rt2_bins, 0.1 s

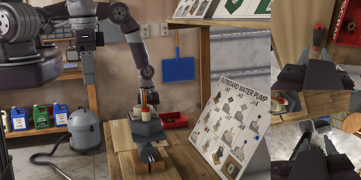R 249 -293 384, 0 1 -100, 0 -100 -1, 55. L 485 236 69, 2 1 -100, 100 -7 2, 42. Base. Camera 267 -1110 533, 12 97 -23, 99 -14 -7

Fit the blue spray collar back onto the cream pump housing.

0 128 128 128 128 128 128 107 125 122 129 129 129 105 140 128 128 128
